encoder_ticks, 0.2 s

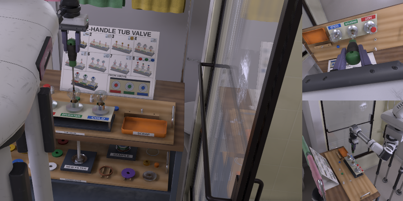R joints -33 112 67 112 60 101 102, 584 -195 1161, 0 0 -100, 16 99 0, 31. Torso joints 671. Base. Camera -644 -339 1700, 85 -10 -52, -8 -99 7
1673,3323,2815,3326,2736,3197,3213,31,671,0,0,2048

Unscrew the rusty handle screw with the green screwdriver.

1663,3349,2836,3325,2717,3169,2899,21,670,0,0,2048
